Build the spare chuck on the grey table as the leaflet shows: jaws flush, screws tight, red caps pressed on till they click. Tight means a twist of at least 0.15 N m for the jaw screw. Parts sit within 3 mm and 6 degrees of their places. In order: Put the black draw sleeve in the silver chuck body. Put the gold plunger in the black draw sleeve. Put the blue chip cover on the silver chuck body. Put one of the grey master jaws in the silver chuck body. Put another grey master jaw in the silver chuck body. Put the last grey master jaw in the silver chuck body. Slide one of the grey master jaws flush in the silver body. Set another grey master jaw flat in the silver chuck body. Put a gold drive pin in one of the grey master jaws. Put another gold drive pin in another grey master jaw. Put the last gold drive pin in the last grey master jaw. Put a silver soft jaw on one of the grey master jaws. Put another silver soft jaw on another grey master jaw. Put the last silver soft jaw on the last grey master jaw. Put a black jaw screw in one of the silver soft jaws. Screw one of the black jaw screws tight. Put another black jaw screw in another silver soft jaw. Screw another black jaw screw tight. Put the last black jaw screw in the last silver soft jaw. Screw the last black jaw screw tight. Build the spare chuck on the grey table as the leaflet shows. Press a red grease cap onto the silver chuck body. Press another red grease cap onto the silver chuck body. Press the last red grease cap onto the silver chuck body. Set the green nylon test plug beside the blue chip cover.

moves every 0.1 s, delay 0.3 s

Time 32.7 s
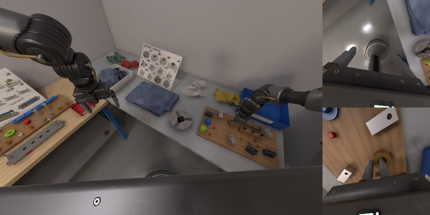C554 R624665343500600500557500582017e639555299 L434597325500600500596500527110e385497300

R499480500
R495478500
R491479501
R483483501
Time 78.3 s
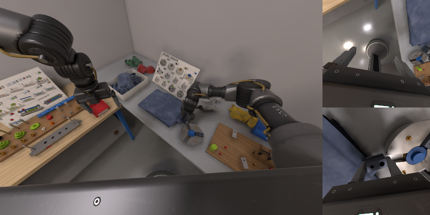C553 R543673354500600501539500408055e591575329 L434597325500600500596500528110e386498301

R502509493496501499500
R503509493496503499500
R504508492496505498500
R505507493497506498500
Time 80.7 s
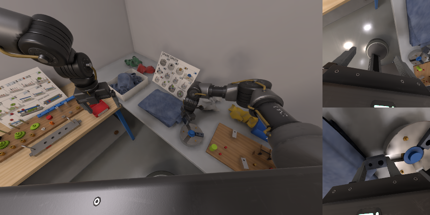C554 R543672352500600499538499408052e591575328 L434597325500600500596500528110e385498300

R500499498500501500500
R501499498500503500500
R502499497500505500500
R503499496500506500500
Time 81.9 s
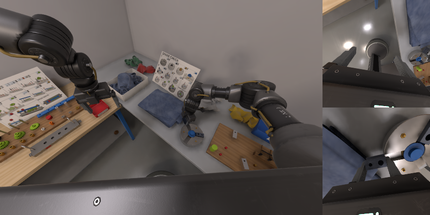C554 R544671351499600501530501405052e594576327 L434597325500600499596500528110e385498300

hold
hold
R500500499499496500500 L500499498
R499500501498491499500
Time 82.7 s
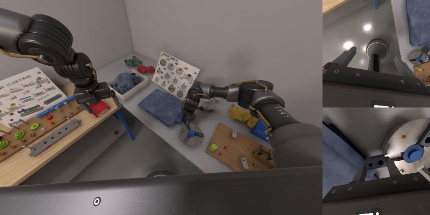C554 R543672352500600500535500406052e592575328 L434597325500600500596500528110e385498300

R501499497
R499499498
hold
R499499499
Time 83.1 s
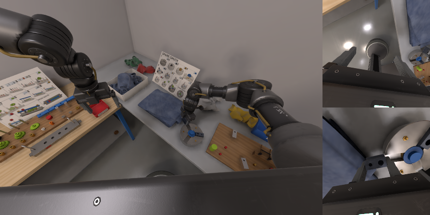C554 R543672352500600499539499408052e591575328 L434597325500600500596500528110e385498300

R500499498500502500500
R501499498501503500500
R502499496500505500500
R504499495500507499500
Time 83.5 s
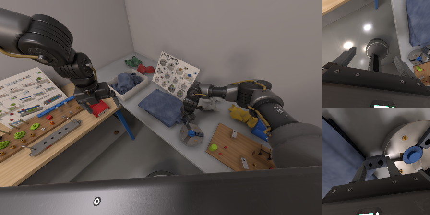C554 R543672352500600499539499408052e591575328 L434597325500600500596500528110e385498300

R505500494499506499500
R506500493500504499500
R505500494500503500500
R505500495500503500500
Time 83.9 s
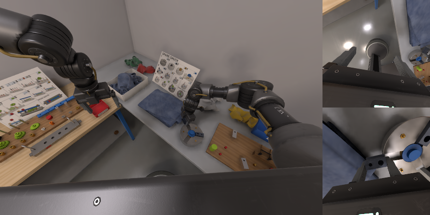C554 R543671351500600500533500405052e593576328 L434597325500600500596500528110e385498300

R505500495
R506500494
R506500493
R506500493
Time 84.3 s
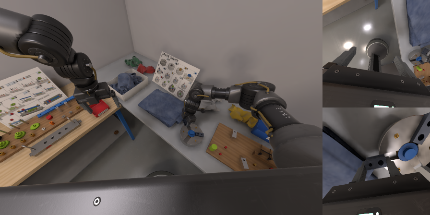C554 R544671348499600499527500404052e595577327 L434597325500600500596500528110e385498300

R506500494
R506500494
R506500494
R506501494
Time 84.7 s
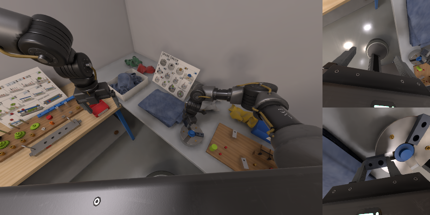C554 R545671346499600500527500404052e597577326 L434597325500600500596500528110e386498300

R506501494
R507501493
R507500493
R507500494
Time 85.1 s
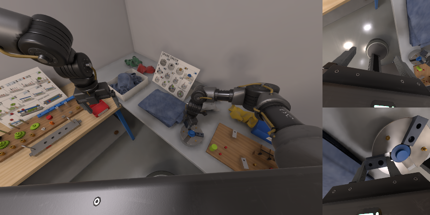C554 R546671344499600500527500404052e598577325 L434597325500600500596500528110e386498300

R507500494
R506501495
R506501496
hold
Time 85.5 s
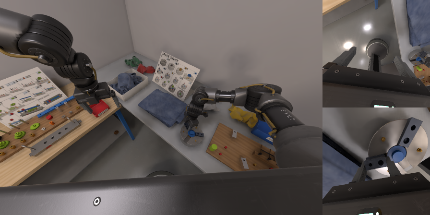C554 R546671341499600500528500404052e600577324 L434597325500600500596500528110e386498300

hold
R501499500500500500500
hold
hold
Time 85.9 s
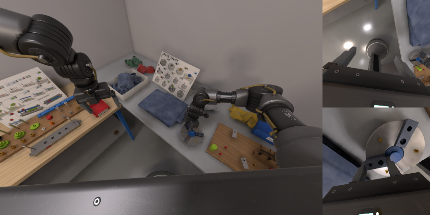C554 R547671340499600500528500404052e601578324 L434597325500600500596500528110e386498300

hold
hold
R500499500500500500500
hold
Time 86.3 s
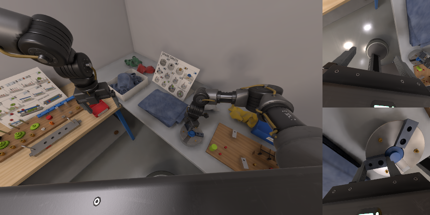C554 R546671340498600500528500404052e600578324 L434597325500600500596500528110e385498300

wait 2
R502500500500500499510
R504499501500500497504
R504491501e498488505
R502481499e501479507 L501500500
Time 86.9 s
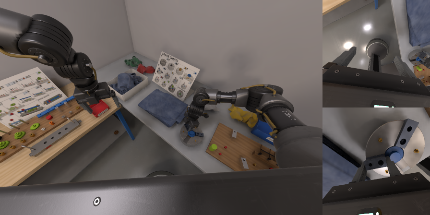C554 R546671340498600500528500404052e600578324 L434597325500600500596500528110e385498300

R505476498e506476505
R509477497500499500500e510478502
R516480496500498500500e515480498
R524483493499496500500
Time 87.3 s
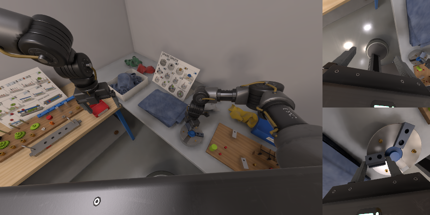C554 R547668340500600500528500404056e600573326 L434597325500600500596500528110e385498300

R533486491499495500500
R540490488500494500503
R546493485500493500500
R549495483500492500500
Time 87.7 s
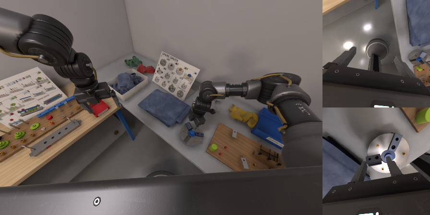C554 R555658338501600500532499405056e610564323 L434597325500600500596500528110e386498300

R551496481499492500500
R550497480499492500500
R548499479500493500500
R547501478500493500503e535491460
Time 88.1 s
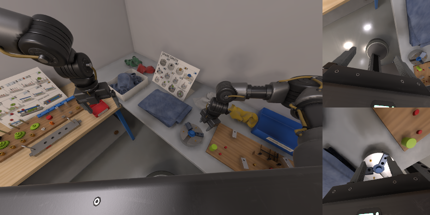C554 R574655332500600500542500409059e627561311 L434597325500600500596500528110e385498300

R546502477500492500500
R546502476500492500504
R545502474500492500500
R543503473500492500500
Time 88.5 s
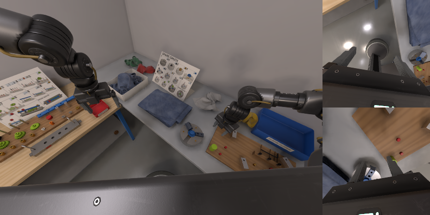C554 R592655324500600500550499413059e639558299 L434597325500600500596500528110e385498300

R543503471500492500500
R542504471500493500500
R541504470500493500503
R541504468500492499500
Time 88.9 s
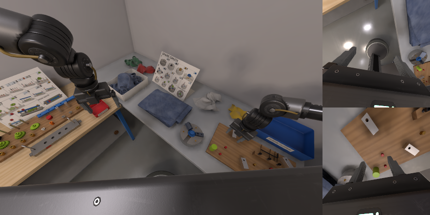C554 R613656312500600500561500421063e652555275 L434597325500600500596500528110e385498300

R540504467500492500500
R539505465500492500500
R538505464500492500500
R537505464500492500500
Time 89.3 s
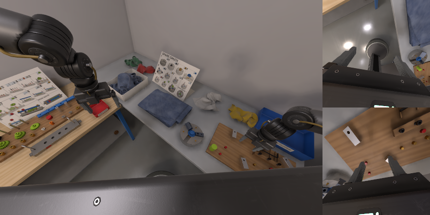C554 R630658300501600500570499428066e657552257 L434597325500600500596500528110e385498300

R536506463500493500500e501492463 Le499500500
R535506462500493500500
R534505460500492500500
R534505458500492500500
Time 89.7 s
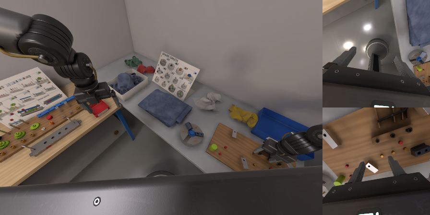C554 R644660287500600499576500436066e658548245 L434597325500600500596500528110e385498300

R531506460500493500500
R527506463500494499500
R522506469500494499500
R517506476500495500500e498499488
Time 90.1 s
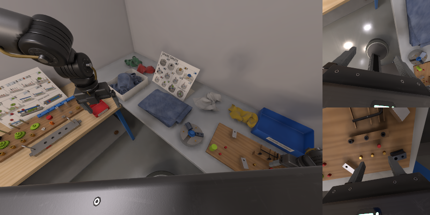C554 R659663270500600499583500444066e658545231 L434597325500600500596500528110e385498300

R512507483500497500500e499502493
R507506490e500502499
R503506495
R501506499
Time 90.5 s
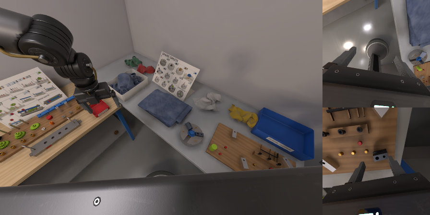C554 R668665257500600499587499452066e657543226 L434597325500600500596500528110e385498300

hold
hold
hold
hold
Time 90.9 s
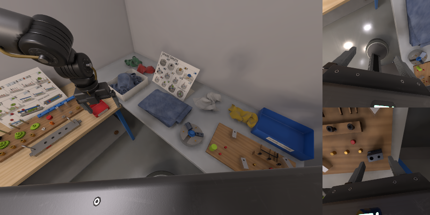C554 R670668254500600499588499452066e657544227 L434597325500600500596500528110e385498301

hold
hold
R499506500
R499513500e502503517
R499517500e503504524
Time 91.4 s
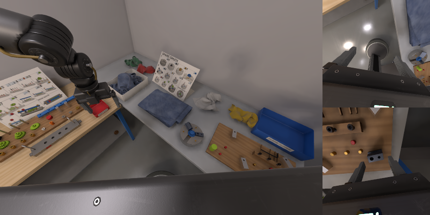C554 R670668255501600499588499452066e657544227 L434597325500600500596500528110e385498301

R499516499e502505523
R499514500501500500500e503506518
R500511500e502506515
R500506499
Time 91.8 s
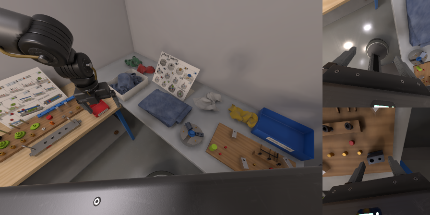C554 R670673254500600499588499452066e658545233 L434597325500600500596500528110e385498301

hold
hold
R500500500500499500460
R500500500500499500460
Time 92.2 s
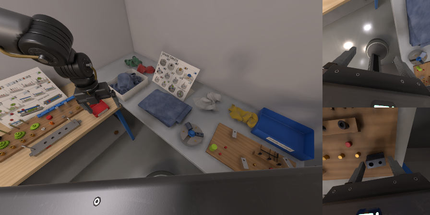C554 R670677254500600500588500452066e658547239 L434597325500600500596500528110e385498300

R500500500500500500460
R500500500500500500460
R500500500500500500490
R500500500500500500490
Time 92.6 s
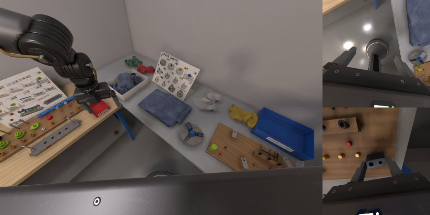C554 R670677254500600500588500453052e658547239 L434597325500600500596500528110e385498300

R500500500500500500490
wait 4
R500494500
R500489500
R500484500e499488490 Le500500500
R499480500
R498479503499501500500
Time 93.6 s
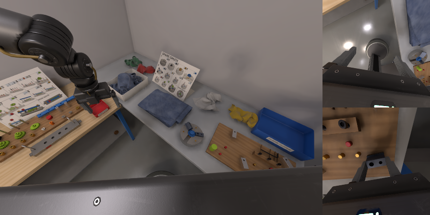C554 R670676254500600500588500453052e658546237 L434597325500600500596500528110e385498300

R496481509500502500500
R494485516500504500500
R492487524500505500500
R488488533500507501500
